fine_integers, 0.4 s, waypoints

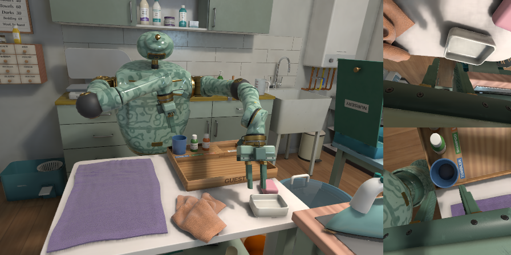R 351 30 153, 0 21 -98, 100 -1 0, 46. L 768 197 92, 43 -10 -90, 24 97 0, 31. Base. Camera 1315 -215 495, -89 31 -32, 32 95 4
35068,2997,15282,-21252,-20963,-2196,4621,76841,19656,9187,3259,26692,-722,3110,0,0,0

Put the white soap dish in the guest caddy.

35174,-12274,15216,-21892,-21393,-1221,5034,76836,19661,9193,3257,26695,-717,3110,0,4,4
